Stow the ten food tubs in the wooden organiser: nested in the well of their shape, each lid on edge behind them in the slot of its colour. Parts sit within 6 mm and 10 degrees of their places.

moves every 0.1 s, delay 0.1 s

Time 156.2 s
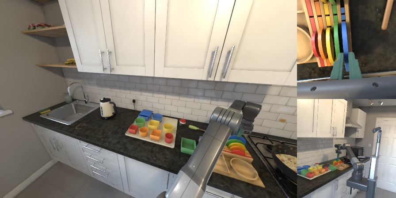C524 R665636391502600505533494594008e584564342

R498505497
R498504498501500499500
R498504499
R499504499
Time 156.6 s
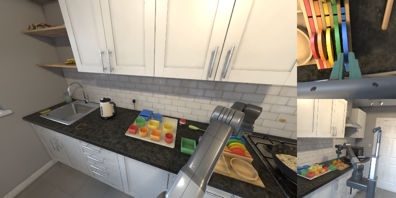C524 R665638390503600508533491594008e583562340

hold
R499503499
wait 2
R499499499
hold
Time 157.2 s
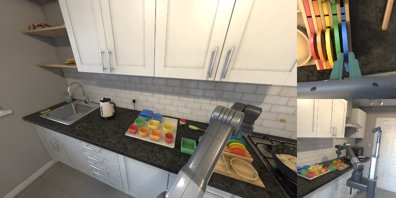C524 R665639391503600509533491594008e584562340

hold
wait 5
R499499499500500500540
R499499499500500500540
R498499499500500500540
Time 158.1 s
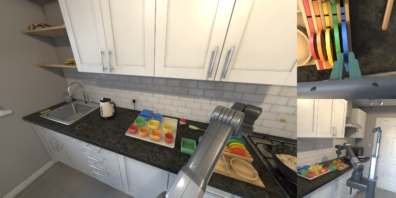C524 R665639391503600508533491594008e584563340

R498499499500500500540
R499498499500500499540
R499498500500500499540
R498499500500500500523
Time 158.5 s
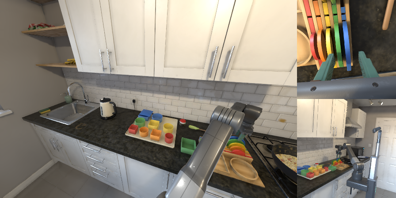C524 R665639390503600508533491594054e584562340

hold
hold
hold
R496491500
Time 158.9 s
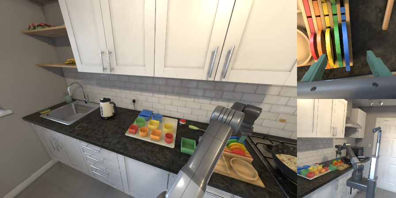C524 R665639391503600508533491594077e584563340

R492484502500501500500
R478485510500504500500
R464492520500507501500
R452496528500509501500
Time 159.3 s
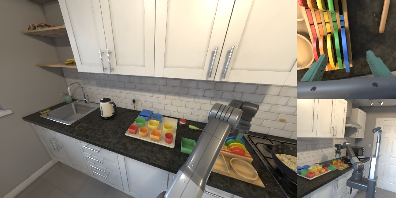C524 R659635394503600508537491593077e580559341

R447498532500510501500
R444500534501511502500
R443501534501512502500
R443501534500512502500
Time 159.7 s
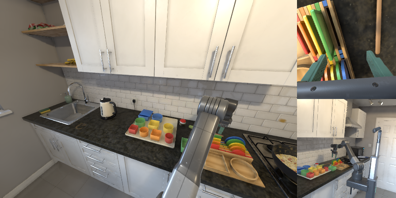C524 R637634408502600508551492586077e568552345

R443500535500512502500
R443500535500512502500
R443500534501512502500
R443501534501512502500
